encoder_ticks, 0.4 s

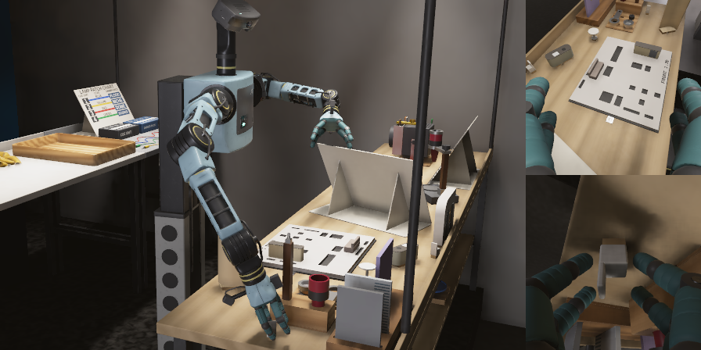R joints 32 81 -79 56 -33 38 13, 377 -635 -2, 40 12 -91, -29 96 0, 35, tips 19 -26 131, 19 25 131, -19 26 131, -19 -26 131. L joints 108 104 -116 123 -42 61 -167, 364 241 274, 16 -83 -53, -98 -19 0, 112, tips 19 66 131, 19 -66 131, -19 -66 131, -19 66 131. Torso joints 792. Base. Camera 680 -2048 743, -23 94 -25, 97 24 2
2417,2975,1150,2680,1672,2476,2193,35,19,-26,131,19,25,131,-19,26,131,-19,-26,131,3274,3229,727,3453,1566,2737,152,112,19,66,131,19,-66,131,-19,-66,131,-19,66,131,792,0,0,2048

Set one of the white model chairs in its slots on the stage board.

2417,2975,1150,2681,1672,2476,2193,9,19,-11,128,19,5,126,-19,6,127,-19,-5,126,3274,3229,727,3453,1566,2737,152,112,19,66,131,19,-66,131,-19,-66,131,-19,66,131,792,0,0,2048
